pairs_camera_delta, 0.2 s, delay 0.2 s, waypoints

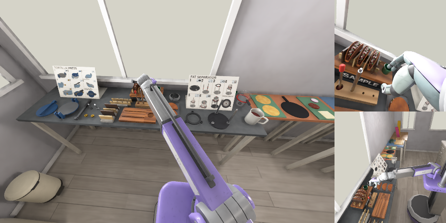R -147 -192 924, -9 47 88, 27 -84 47, 48, tips 15 16 122, 24 79 123, 6 79 123, -8 31 78, -18 32 70. Base. Head 5 48. Camera 780, 0 -67 -74

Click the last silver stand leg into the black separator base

position x=-81 y=-10 z=+10 rotation rx=-13.4 ry=+4.2 rz=-3.0 grip=-1 thumb thumb_x=+0 thumb_y=+1 thumb_z=+0 index index_x=+0 index_y=+0 index_z=+0 middle middle_x=+0 middle_y=-1 middle_z=+0 ring ring_x=+0 ring_y=-1 ring_z=-1 little little_x=+0 little_y=+0 little_z=+1 | base forward=-1 left=+1 turn_left=+0.0
